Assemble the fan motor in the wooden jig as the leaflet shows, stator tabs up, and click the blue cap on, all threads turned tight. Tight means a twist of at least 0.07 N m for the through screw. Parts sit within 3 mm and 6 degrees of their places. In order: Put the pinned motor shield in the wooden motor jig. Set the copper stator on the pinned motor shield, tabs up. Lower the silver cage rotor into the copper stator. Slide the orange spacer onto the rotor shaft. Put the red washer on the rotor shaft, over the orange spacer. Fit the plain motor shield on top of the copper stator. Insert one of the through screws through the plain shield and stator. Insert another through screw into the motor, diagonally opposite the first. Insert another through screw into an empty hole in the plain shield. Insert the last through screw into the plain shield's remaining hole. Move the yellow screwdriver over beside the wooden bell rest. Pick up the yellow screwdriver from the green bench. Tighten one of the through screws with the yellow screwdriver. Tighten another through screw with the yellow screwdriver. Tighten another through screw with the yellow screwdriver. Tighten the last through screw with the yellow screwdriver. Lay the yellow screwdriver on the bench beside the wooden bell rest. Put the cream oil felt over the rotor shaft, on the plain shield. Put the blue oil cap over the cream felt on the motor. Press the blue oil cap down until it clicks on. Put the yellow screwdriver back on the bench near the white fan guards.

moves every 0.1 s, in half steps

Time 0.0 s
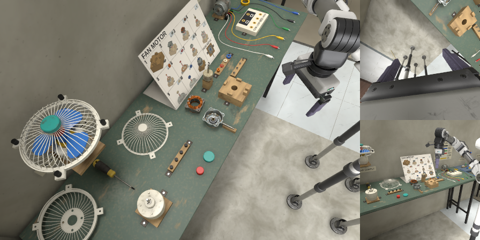C560 R576649353496600501464497593110e603623433

hold
R500494500
R500482500e500482500
R500464500e500464500
R500450500e500450500
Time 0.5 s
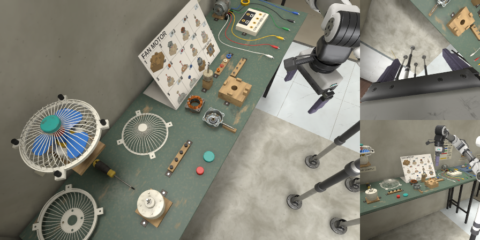C560 R576644353496600501464497593110e603620433

R500444500e501448498
R500446500e501450498
R500452500e501454498
R500460500e500458500
R500470500e498462503
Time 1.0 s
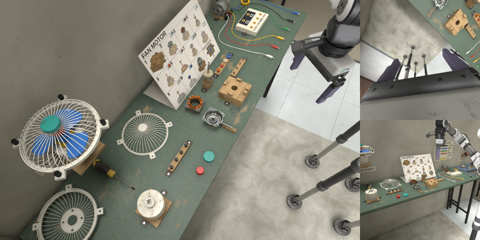C560 R576632353496600501464497593110e604607433

hold
R500496500
hold
hold
hold
B498500500
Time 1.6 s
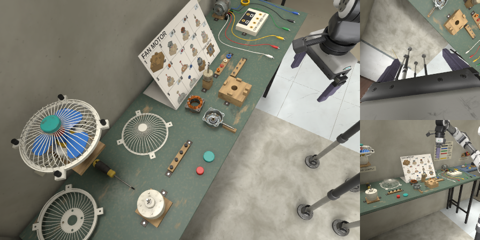C560 R576631353496600501464497593110e603605433

R500500500 B489503503
B475508508
B461512513
B456514514
B461512512
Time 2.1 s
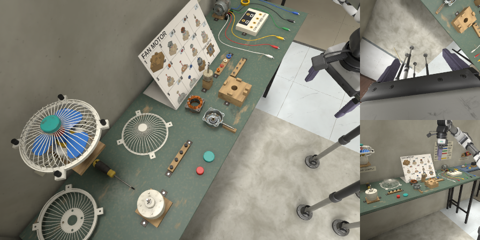C560 R585631338496600501462497592110e610605419

B477507507
hold
hold
hold
hold
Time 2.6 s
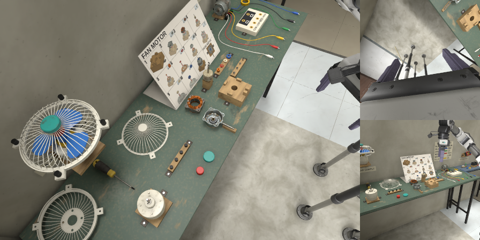C560 R588631333496600501461497592110e612605413

hold
hold
R497502505502502501500
R491512520504512509500
R483524543508522518500
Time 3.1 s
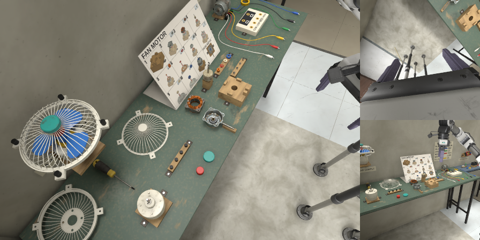C560 R588632333494600503463495593110e613604414

R473538572510530524500
R466548589510532526500
R464554597509534528500
R464554597508534530500e555522561
R464552597506536533500e557524558
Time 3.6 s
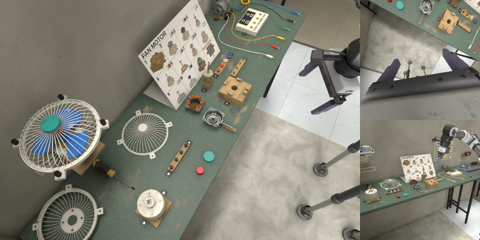C560 R580643355474595515493482598110e626607428

R462550596505536535500e559524554
R464550597504534537500e561524551
R464550597503532539500e560530548
R465550595501532539500
R465550595499530538500
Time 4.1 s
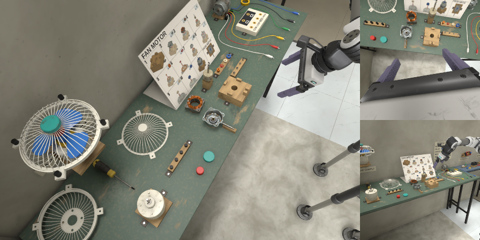C560 R570656379452583529528483594110e641614441

R465550595497528537500
R465548590498526536500
R471540576496524535500
R477528556496520532500
R487514532497512521500
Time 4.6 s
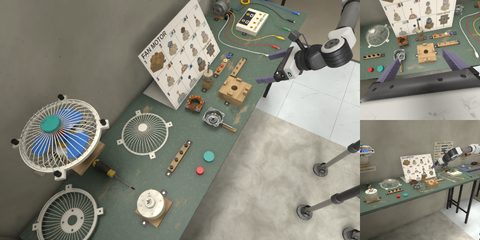C560 R562667399437566540552498586110e653625449

hold
hold
hold
R486514492500500500478
R470530483502500501500
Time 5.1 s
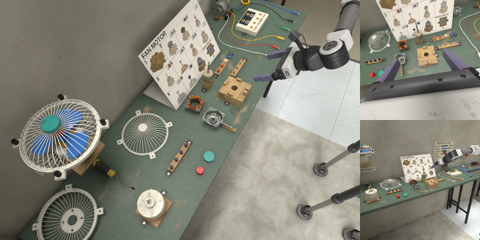C560 R561668401435564541553500585110e653627450

R451550472
R440560468502500504500
R435566465502500505500
R434568463
R434568463502500504500
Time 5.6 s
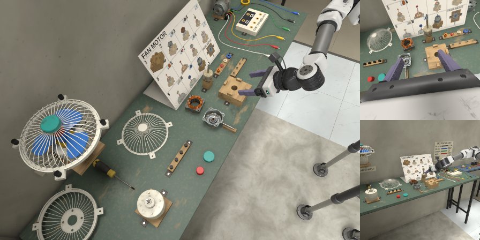C560 R547683393434562542554500584088e634634444

R432568462502500504500
R433568464502500504500
R433568464502498504500
R433566464502498505500
R437564465502500505500e442540451
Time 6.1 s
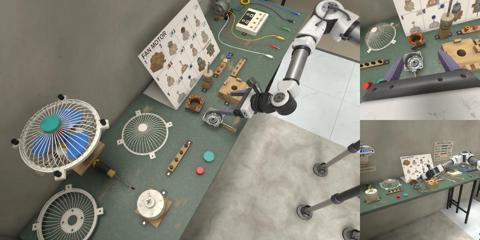C560 R529700384431558544554500584088e616646433

R448554470502500504500
R462538478
R479520488
hold
hold
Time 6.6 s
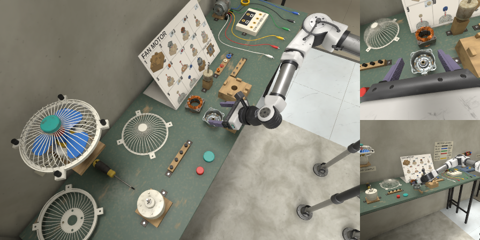C560 R521709379431557544554500584088e609651426

hold
R491514508
R483528513
R483538513
R489536507
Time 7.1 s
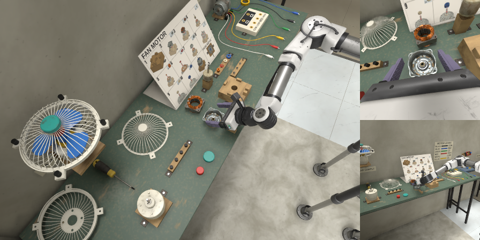C560 R518714381431557544554500584088e609653426

R496534502
R499530502
R500518500
hold
hold
R500500500500502500460
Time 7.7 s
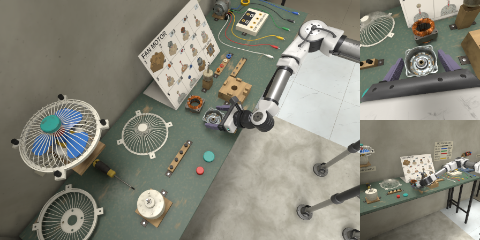C560 R518719382430557544554500584088e609657425

R500502500500502500460
R500502500499500502460
R500500500500500500460
R500500500500500500490
R500500500500500500490
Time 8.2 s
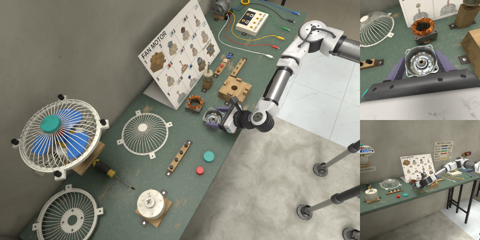C560 R518720382431557545554500584075e609657425

R500500500500500500490
R500500500500500500500
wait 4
R500486500
R500470500e499476502
R500442500
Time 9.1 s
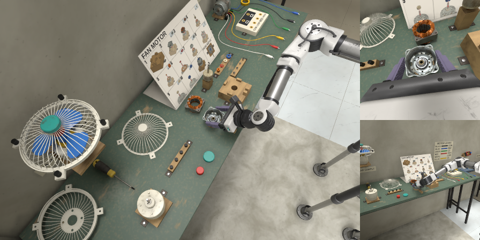C560 R518717382431557545554500584075e609655425

R502424504
R517422523
R533434546
R550462570
R558484581e577476562
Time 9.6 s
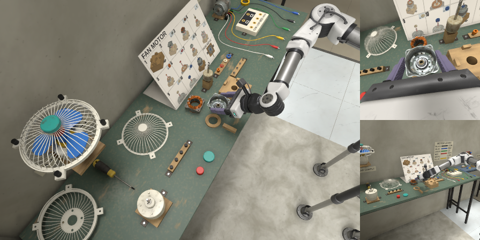C560 R524701389431557544554500584075e617646434

R562500586e586478563
R563500588e589478555
R564500587e593480550
R561502583
R549508564
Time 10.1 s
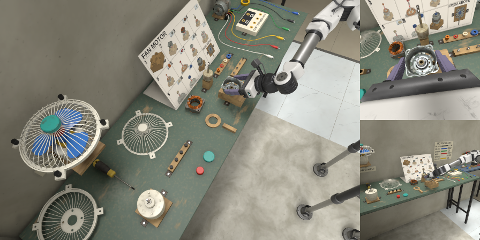C560 R540701411430556544554500584075e640641448

R533514544
R514512520
hold
hold
hold
R502500501
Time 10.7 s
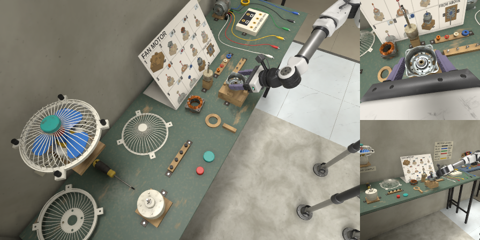C560 R544703417431557545554500584075e646642450

R501504503
R499508502
R500510500
R501510498
R501512498
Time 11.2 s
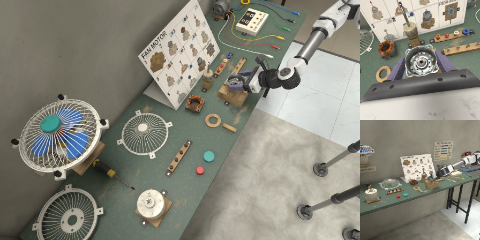C560 R544705417431557545554500584075e646643450

R500512500
R500512500
R500512500e495502497
R500512500
R500512500
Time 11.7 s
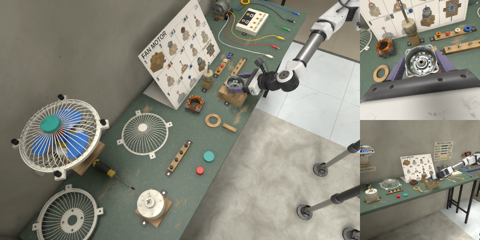C560 R544708417431556545554500584075e646645450

R500510500
R500512500
R500508500
hold
hold
R500500500
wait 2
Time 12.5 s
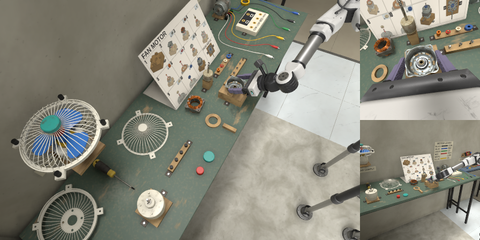C560 R544710417431556545554500584075e645646450

hold
R500500500500500500513
hold
hold
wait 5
R510480494
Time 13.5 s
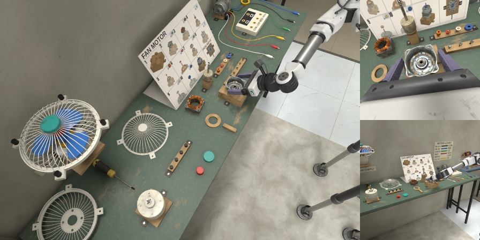C560 R544710417431556545554500584088e645646450

R513462485498500499500
R488456473498498496500
R451470465497494494500e454476481
R416490462496492491500
R401504465494492490500
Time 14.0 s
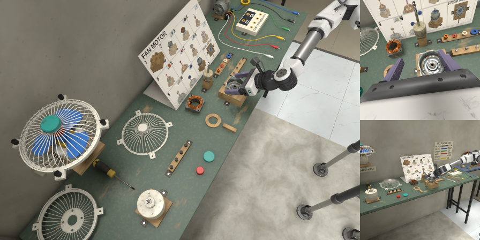C560 R537703410431560541551500586088e639641447

R394514463494492490500
R393518465494490490500e419510452
R394526463494490490500
R400530466496490491500
R417530472497492494500
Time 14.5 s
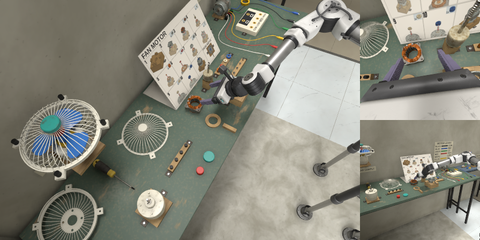C560 R510708401434568533545500589088e619645435

R439526482496494495500
R468516491
hold
R498502499
hold
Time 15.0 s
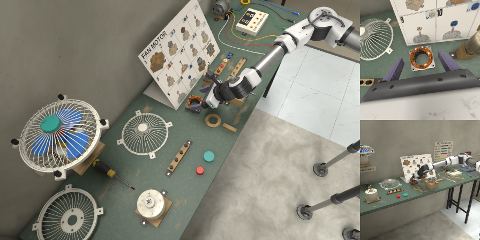C560 R502711399435570530542500591088e613648430

hold
hold
R491512504
R483526509502500501500
R483538509
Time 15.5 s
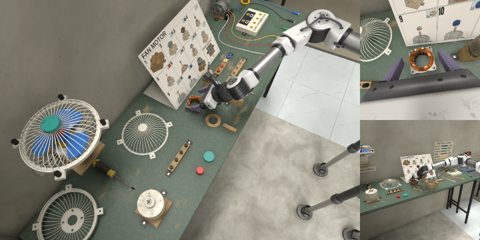C560 R500715400435569531543500591088e612650429

R490538506
R495534502
R498530499e495512493
R500520500
hold
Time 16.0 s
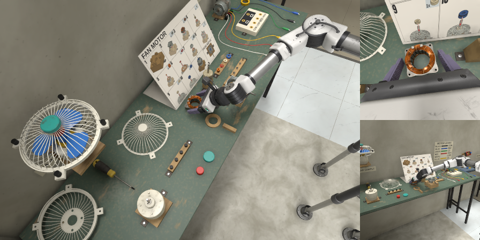C560 R499722400435569531543500590088e611654428

hold
R500498500500500500460
R500498500500500500460
R500500500500500500460
R500500500500500500460
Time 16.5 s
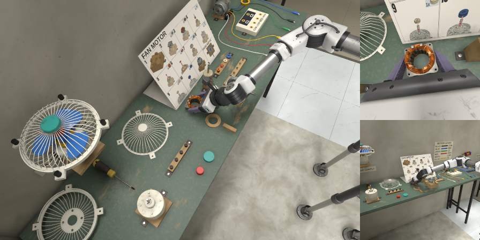C560 R499722400435569531542500591073e611654428

R500500500500500500460
R500500500500500500490
R500500500500500500490
R500500500500500500490
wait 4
R502480501
R507456504
R520426509500502500500
R541410514
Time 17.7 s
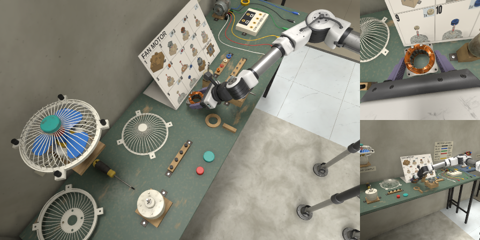C560 R502713401436570531543500590073e613650430

R557410521502504501500
R569424525502506501500e554448542
R580446529502508501500e560458543
R590466532500508500500e566464542
R597482536499508502500e576478545
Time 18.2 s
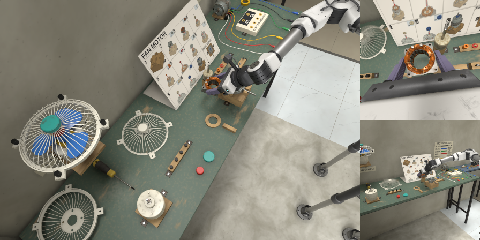C560 R521699408437570535548499588073e626639440

R598492537499508502500e579486543
R598494537500510500500e578486537
R593500534500508500500e575488531
R573504525502506501500e557492521
R549510519502504501500
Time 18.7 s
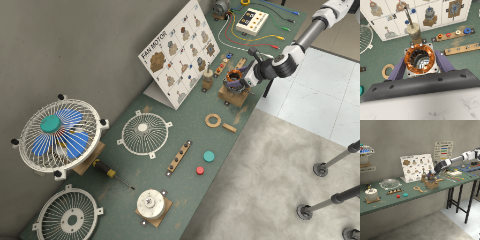C560 R542699416439569539553499585073e645636449

R526510508
hold
hold
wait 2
R498500499499502502500
R498504499
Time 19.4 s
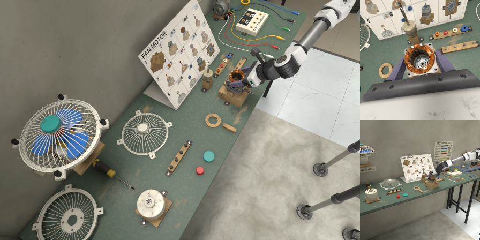C560 R544701417440569539554500584073e647636450

R501508498
R503508499
R503508499
R500508500
R500508500
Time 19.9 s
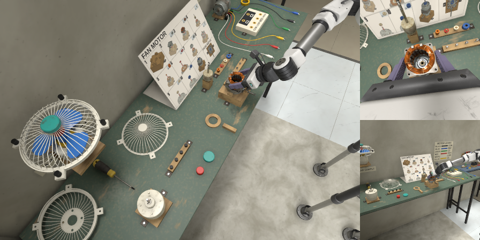C560 R544704417440569539554500584073e646639450

R501510498
R501510498
R501508498
R502502501
hold
R500498500
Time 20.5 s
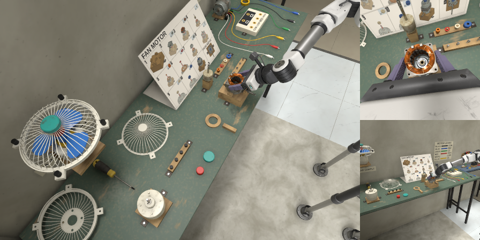C560 R544706417440569539554500584073e646640450

hold
R500498500
hold
hold
hold
R500500500500500500515
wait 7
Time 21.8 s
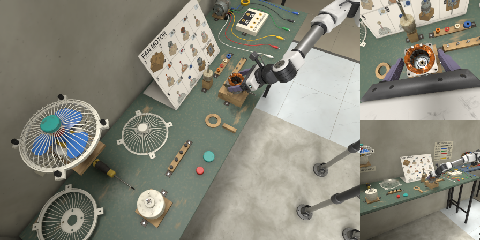C560 R544706417439569539554500584088e646640450

R507482495
R511460493500500500460
R503436495501500503460
R485430503503500506460
R451446518507500511500e484476491
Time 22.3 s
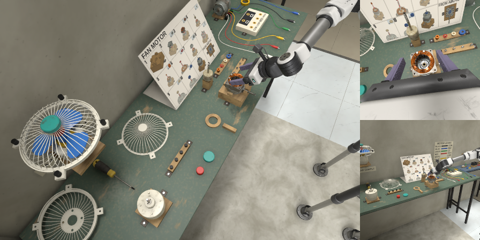C560 R543694416438567540554500584074e648635450

R422470532510500515460
R408496537510500515460
R410512537510498515500
R430522530509498512500e465532489
R451522521507500508500e474526492
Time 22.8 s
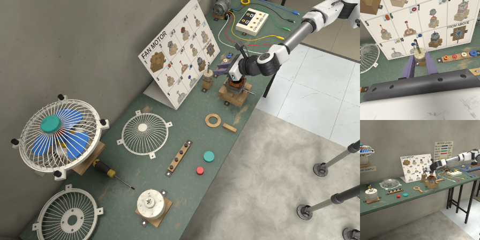C560 R523694425430556545554499584027e638639447

R476514510503500506500e483512493
R492508502e493504496
Re502504501
R500498500
hold
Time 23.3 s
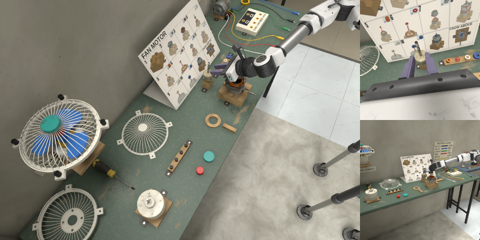C560 R521695426429554546554500584027e636641446

hold
R485504510
R471506518
R467506522
R471502518
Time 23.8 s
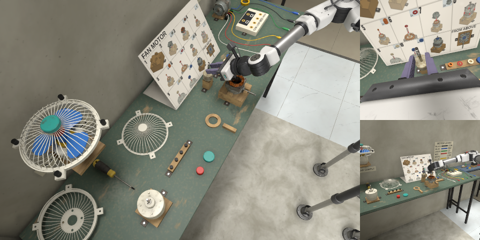C560 R516697429429554546554500584027e635642445

R482500511
hold
R499500502
R502498501500500500474
hold
R500500500
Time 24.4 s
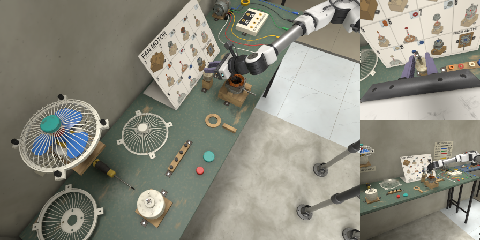C560 R515696430429554545554500584027e634642445

hold
hold
hold
hold
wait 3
R500484500
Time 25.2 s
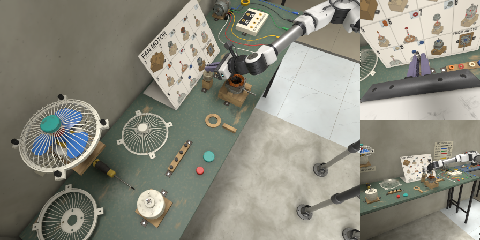C560 R515697430429554545554500584007e633643445

R500468500
R500450500e504464498
R503448499
R500446500
R502444501
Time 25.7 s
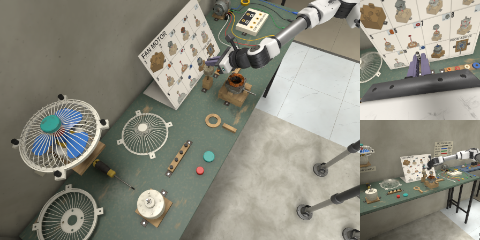C560 R515686430429555545554500584007e635636445

R512432495
R525416489
R543408481e534436501
R559412476e545434502
R580440465
